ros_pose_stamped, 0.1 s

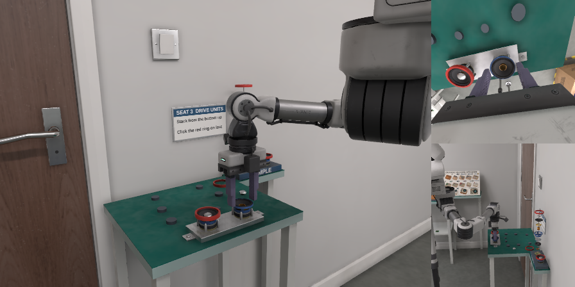R 561 -84 59, 0 0 -100, -22 -98 0, 56. Base. Camera 121 467 354, 67 -70 -22, -73 -69 -2
pose: {position: {x: 0.5611, y: -0.0841, z: 0.0587}, orientation: {x: -0.994, y: 0.109, z: 0.001, w: 0.000}}
gripper: {position: 0.0561}
base: {forward: 0.0000, left: 0.0000, turn_left: 0.000}

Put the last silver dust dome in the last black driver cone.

pose: {position: {x: 0.5630, y: -0.0863, z: 0.0667}, orientation: {x: -0.994, y: 0.109, z: 0.001, w: 0.000}}
gripper: {position: 0.0651}
base: {forward: -0.0001, left: -0.0001, turn_left: 0.000}
